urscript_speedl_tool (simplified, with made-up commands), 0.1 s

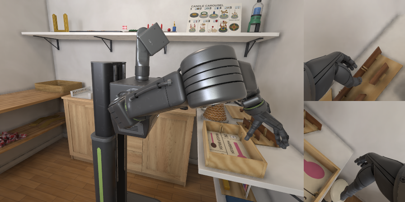R 396 257 467, 0 100 0, 97 0 -26, 81, tips 13 -10 103, 18 89 104, 3 90 105, -11 90 102, -24 88 86. L 637 292 824, -1 100 -1, -92 -1 39, 29, tips 13 -21 104, 18 -61 105, 3 -63 105, -10 -61 102, -23 -63 92. Base. Camera 422, 1 27 96, 100 -4 0

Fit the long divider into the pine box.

right: speedl(in_tool([0.000, 0.000, 0.000, 0.00, 0.00, 0.00]), a=5)
right: rq_move(0)
right: set_thumb([0.000, 0.000, 0.000])
right: set_index([0.000, 0.000, 0.000])
right: set_middle([0.000, 0.000, 0.000])
right: set_ring([0.000, 0.000, 0.000])
right: set_little([0.000, 0.000, 0.000])
left: speedl(in_tool([-0.077, -0.089, 0.087, 0.00, 0.00, 0.00]), a=5)
left: rq_move(196)
left: set_thumb([0.001, -0.102, -0.025])
left: set_index([0.000, 0.044, -0.014])
left: set_middle([0.000, -0.008, -0.012])
left: set_ring([0.000, 0.000, 0.000])
left: set_little([0.000, 0.017, -0.001])
set_base([0.000, 0.000, 0.00])
